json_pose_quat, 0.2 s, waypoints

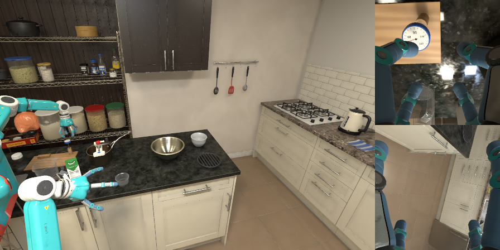R 461 -119 343, 69 38 -61, 70 -55 45, 126, tips 0 -73 123, 72 0 123, 0 72 123, -72 0 123. L 286 720 189, -2 -6 -100, 85 52 -5, 62, tips 0 38 123, 37 0 123, 0 -37 123, -38 0 123. Base. Camera 509 -753 886, 40 80 -44, 90 -44 1
{"right": {"position": [0.461, -0.119, 0.343], "rotation": [0.024, 0.763, 0.473, 0.439], "gripper": 0.126, "thumb": [0.000, -0.073, 0.123], "index": [0.072, 0.000, 0.123], "middle": [0.000, 0.072, 0.123], "ring": [-0.072, 0.000, 0.123]}, "left": {"position": [0.286, 0.720, 0.189], "rotation": [0.005, 0.490, 0.871, -0.030], "gripper": 0.062, "thumb": [0.000, 0.038, 0.123], "index": [0.037, 0.000, 0.123], "middle": [0.000, -0.037, 0.123], "ring": [-0.038, 0.000, 0.123]}, "base": [0.000, 0.000, 0.000]}

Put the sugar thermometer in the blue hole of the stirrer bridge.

{"left": {"position": [0.264, 0.737, 0.183], "rotation": [0.002, 0.396, 0.918, -0.007], "index": [0.038, 0.000, 0.123]}}
